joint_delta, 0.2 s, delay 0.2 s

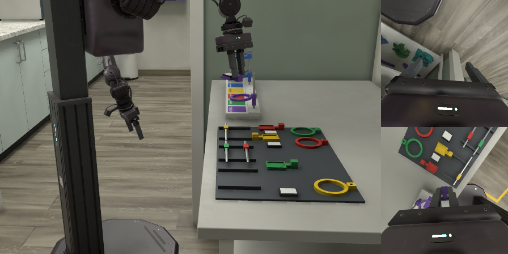R joints -22 133 19 135 -68 13 59, 350 -332 1004, 2 -26 -97, -100 -8 0, 17. L joints 42 65 -126 111 12 -43 97, 220 269 637, 30 0 -96, 0 100 0, 110. Torso joints 734. Base. Camera -431 -1476 1305, 44 83 -33, 88 -47 -1

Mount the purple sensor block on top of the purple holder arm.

R442516580475506480370483 L500501500501500500499500 B500500500
